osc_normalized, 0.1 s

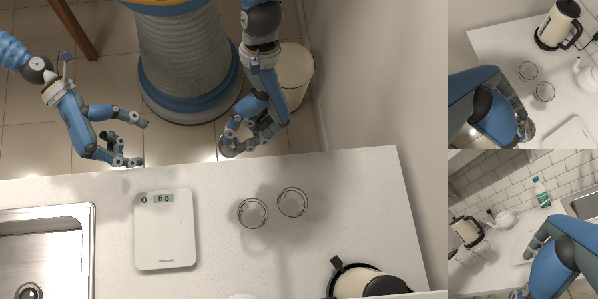R 732 -87 127, 10 83 -55, 99 -15 -3, 52, tips 27 21 198, 26 128 200, 11 70 120, -18 65 107. L 788 180 221, 39 -64 -67, -27 -77 58, 3, tips 26 -55 197, 29 -96 199, 11 -72 101, -18 -69 90. Camera 1098 146 1126, -31 0 -95, 9 100 -2

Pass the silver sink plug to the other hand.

[0.020, 0.020, -0.043, 0.008, -0.018, 0.004, 0.32, 0.000, 0.000, 0.000, 0.000, 0.000, 0.000, 0.000, 0.000, 0.000, 0.000, 0.000, 0.000, -0.018, -0.068, 0.025, -0.028, 0.019, 0.004, 1.00, 0.000, 0.000, 0.000, 0.000, 0.000, 0.000, 0.000, 0.000, 0.000, 0.000, 0.000, 0.000]
